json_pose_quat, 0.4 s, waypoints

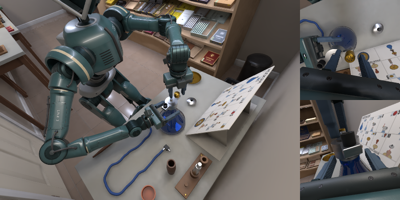R 467 -127 160, 63 78 0, 78 -63 1, 76. L 481 -91 224, 0 0 -100, 81 58 0, 48. Base. Camera 575 -519 722, -31 55 -77, 93 36 -11
{"right": {"position": [0.467, -0.127, 0.160], "rotation": [0.303, -0.636, -0.309, -0.638], "gripper": 0.076}, "left": {"position": [0.481, -0.091, 0.224], "rotation": [0.001, -0.458, -0.889, 0.001], "gripper": 0.048}, "base": [0.000, 0.000, 0.000]}

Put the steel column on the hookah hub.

{"right": {"position": [0.435, -0.172, 0.171], "rotation": [0.286, -0.641, -0.317, -0.638]}, "left": {"position": [0.481, -0.090, 0.285], "rotation": [-0.010, -0.440, -0.898, 0.002]}}
